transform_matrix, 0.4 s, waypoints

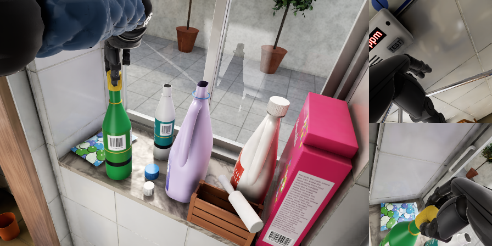R 458 -413 351, -1 9 -100, 73 69 6, 28, tips 17 25 123, 25 68 125, 6 69 124, -14 42 56. L 479 250 477, 0 0 -100, -100 0 0, 96, tips 17 13 122, 29 -106 123, 6 -107 125, -18 -107 121. Camera -23 -793 630, 78 28 -56, 40 -91 11
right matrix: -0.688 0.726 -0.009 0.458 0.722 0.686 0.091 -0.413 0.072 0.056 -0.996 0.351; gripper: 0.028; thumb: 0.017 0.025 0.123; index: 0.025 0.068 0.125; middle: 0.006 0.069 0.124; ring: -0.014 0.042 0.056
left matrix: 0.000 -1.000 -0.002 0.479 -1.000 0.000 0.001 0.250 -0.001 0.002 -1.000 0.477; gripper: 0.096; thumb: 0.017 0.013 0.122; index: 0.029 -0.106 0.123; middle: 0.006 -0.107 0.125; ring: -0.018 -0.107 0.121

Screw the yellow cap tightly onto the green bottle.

right matrix: -0.687 0.726 -0.010 0.456 0.723 0.685 0.089 -0.413 0.072 0.054 -0.996 0.347; gripper: 0.013; thumb: 0.018 0.038 0.121; index: 0.025 0.061 0.123; middle: 0.006 0.063 0.123; ring: -0.013 0.042 0.056
left matrix: 0.001 -1.000 -0.001 0.478 -1.000 -0.001 0.000 0.250 0.000 0.001 -1.000 0.477
